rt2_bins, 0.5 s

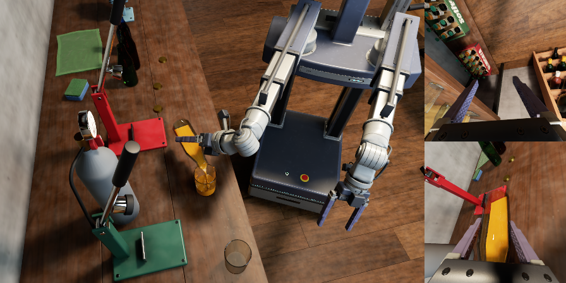R 616 -446 113, -19 -81 -56, -44 58 -68, 60. L 730 49 40, 49 -9 -87, -20 96 -21, 80. Camera 1151 -199 932, -55 -17 -82, -28 96 -1

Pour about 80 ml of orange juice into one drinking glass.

0 181 91 125 126 94 136 99 128 128 128 128 128 128 0
